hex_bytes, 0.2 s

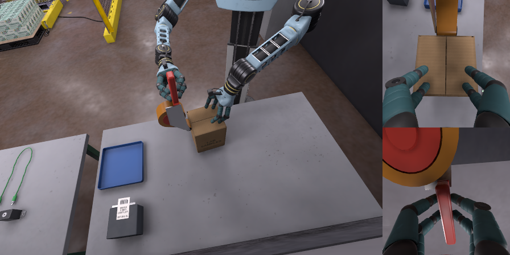R -109 432 408, 26 -1 -97, 96 -6 26, 15, tips 17 -18 131, 19 13 130, -19 17 131, -19 -14 130. L 28 614 444, -48 87 -14, -27 0 96, 66, tips 19 41 131, 19 -41 131, -19 -41 131, -19 40 131. Base. Camera 817, -10 85 52, 99 11 0

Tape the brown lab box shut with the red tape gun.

7B6931809804808682FFF80080080080080080080080080080080080080080080080080080068A8008008008008008008008008008008117FC800800800
